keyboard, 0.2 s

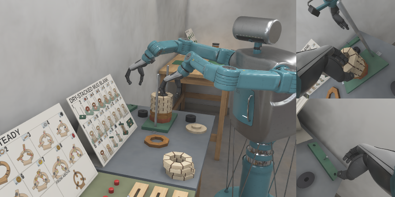R -55 480 1729, 0 100 0, -98 0 18, 41, tips 15 19 125, 21 75 125, 4 75 125. L 133 494 1565, 0 100 1, 96 0 -29, 42, tips 15 -18 124, 21 -75 125, 4 -75 125. Base. Camera 652, 1 31 95, 100 -4 0

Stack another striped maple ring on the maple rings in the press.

R> x1 L> d1 r21 s5 x1
